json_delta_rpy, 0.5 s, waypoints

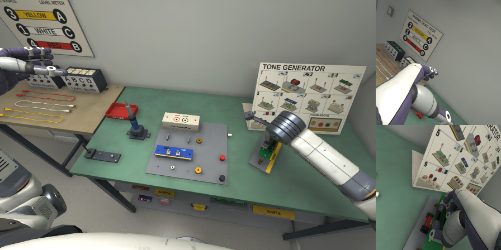R 527 -246 921, -2 -4 -100, 89 -46 0, 12, tips 18 28 107, 18 64 108, 7 45 62, -10 43 56, -22 42 51. L 443 400 1247, 76 -56 -33, -61 -79 -6, 96, tips 15 12 123, 21 -106 124, 4 -106 125, -13 -107 122, -28 -104 102. Base. Camera 126 12 1445, 64 10 -76, 15 -99 0

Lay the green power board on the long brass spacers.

{"right": {"position": {"x": 0.1, "y": -0.1, "z": -11.4}, "grip": 0.00, "thumb": {"thumb_x": 0.3, "thumb_y": 6.4, "thumb_z": -2.9}, "index": {"index_x": 1.2, "index_y": -8.9, "index_z": -4.0}, "middle": {"middle_x": 0.0, "middle_y": 0.0, "middle_z": -0.1}, "ring": {"ring_x": -0.5, "ring_y": -0.5, "ring_z": 0.5}, "little": {"little_x": 0.7, "little_y": -0.9, "little_z": 0.7}}, "left": {"position": {"x": -0.1, "y": 0.1, "z": 0.0}}, "base": {"forward": 0.0, "left": 0.1, "turn_left": 0.0}}
